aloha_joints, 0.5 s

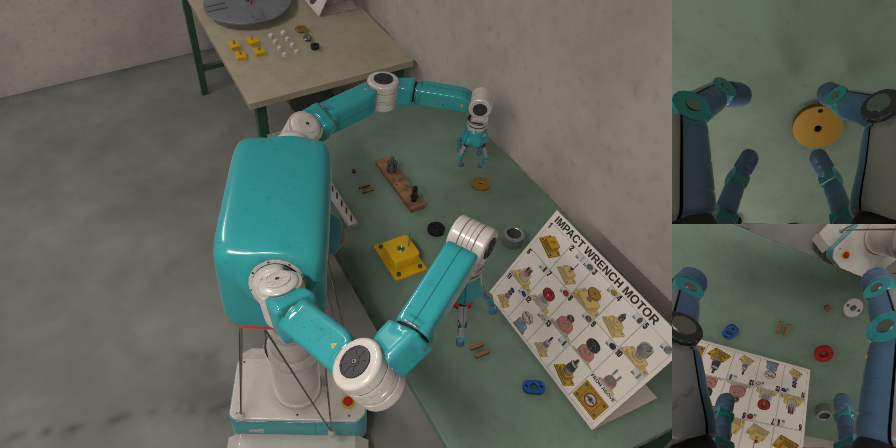R joints 103 78 -65 104 118 -108 -35, 396 -305 335, 0 0 -100, 0 100 0, 126, tips 0 -73 123, 72 0 123, 0 72 123, -72 0 123. L joints 69 63 -63 63 -93 88 54, 560 461 73, 0 1 -100, 76 65 1, 66, tips 0 40 123, 39 0 123, 0 -39 123, -39 0 123. Torso joints 405. Base. Camera 194 -997 1329, -3 68 -73, 100 3 -2
[1.208, 1.101, -1.092, 1.092, -1.616, 1.533, 0.936, 0.52, 0.000, 0.040, 0.123, 0.039, 0.000, 0.123, 0.000, -0.039, 0.123, -0.039, 0.000, 0.123, 1.802, 1.369, -1.130, 1.822, 2.052, -1.889, -0.619, 1.00, 0.000, -0.073, 0.123, 0.072, 0.000, 0.123, 0.000, 0.072, 0.123, -0.072, 0.000, 0.123, 0.405, 0.000, 0.000, 0.000]

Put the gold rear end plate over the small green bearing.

[1.206, 1.110, -1.091, 1.102, -1.615, 1.532, 0.938, 0.52, 0.000, 0.040, 0.123, 0.039, 0.000, 0.123, 0.000, -0.040, 0.124, -0.040, 0.000, 0.123, 1.803, 1.368, -1.129, 1.821, 2.052, -1.890, -0.618, 1.00, 0.000, -0.073, 0.123, 0.072, 0.000, 0.123, 0.000, 0.072, 0.123, -0.072, 0.000, 0.123, 0.405, -0.001, 0.004, -0.078]
